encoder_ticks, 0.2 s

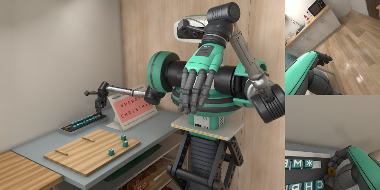R joints -40 28 81 78 17 -72 52, -108 -800 38, 0 0 -100, -53 -85 0, 20, tips 19 28 124, 23 63 124, 6 63 125, -10 41 58, -22 40 52. L joints 90 30 -31 77 46 -113 21, 562 249 494, 0 0 -100, -100 0 0, 96, tips 15 12 123, 21 -106 124, 4 -106 125, -13 -107 122, -28 -104 102. Torso joints 344. Base. Camera 1192 578 728, -75 -59 -29, -61 79 -3
1595,2366,2974,2930,2247,1233,2638,20,19,28,124,23,63,124,6,63,125,-10,41,58,-22,40,52,3078,2384,1701,2927,2571,767,2283,96,15,12,123,21,-106,124,4,-106,125,-13,-107,122,-28,-104,102,344,0,0,2048

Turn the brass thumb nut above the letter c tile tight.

1541,2333,2993,2930,2425,1363,2362,27,17,24,124,23,65,124,6,67,125,-10,41,58,-21,40,52,3079,2383,1699,2926,2570,767,2283,96,15,12,123,21,-106,124,4,-106,125,-13,-107,122,-28,-104,102,344,0,0,2048
